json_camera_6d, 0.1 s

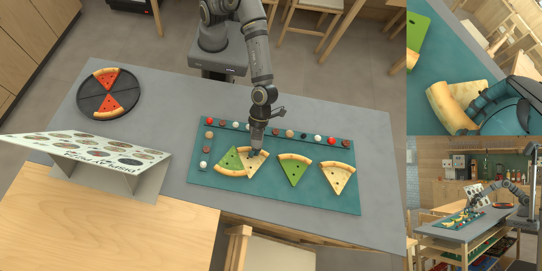R 185 51 780, 2 42 91, -19 89 -41, 15, tips 13 26 104, 18 53 105, 3 54 105. Base. Camera 763, -1 -42 -91
{"arm": {"position": [0.185, 0.051, 0.780], "rotation": [0.981, 0.167, -0.094, -0.191, 0.892, -0.410], "gripper": 0.015, "thumb": [0.013, 0.026, 0.104], "index": [0.018, 0.053, 0.105], "middle": [0.003, 0.054, 0.105]}, "base": [0.000, 0.000, 0.000]}

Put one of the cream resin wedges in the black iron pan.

{"arm": {"position": [0.185, 0.049, 0.777], "rotation": [0.981, 0.168, -0.093, -0.191, 0.893, -0.408], "gripper": 0.000, "thumb": [0.015, 0.046, 0.097], "index": [0.017, 0.041, 0.101], "middle": [0.003, 0.048, 0.103]}, "base": [0.000, 0.000, 0.000]}
